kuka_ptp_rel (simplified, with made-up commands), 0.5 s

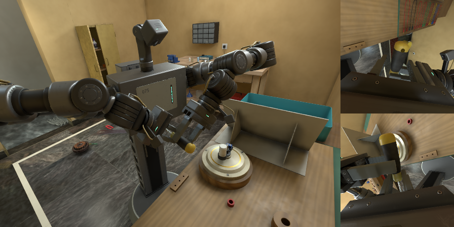R joints 128 49 -109 130 -32 25 10, 411 -109 304, 0 71 -71, 0 -71 -71, 23. L joints 111 15 -90 106 -42 19 16, 451 -105 307, -7 -70 -71, 0 -71 71, 56. Torso joints 690. Base. Camera 783 -356 634, -74 47 -48, 57 82 -7

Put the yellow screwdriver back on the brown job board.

R: PTP_REL {A1 -0.02, A2 0.03, A3 -0.02, A4 -0.04, A5 0.00, A6 0.04, A7 -0.05}
R: GRIP(0.0)
L: PTP_REL {A1 -0.18, A2 -0.18, A3 -0.03, A4 -0.08, A5 0.01, A6 -0.16, A7 -0.06}
L: GRIP(15.9)
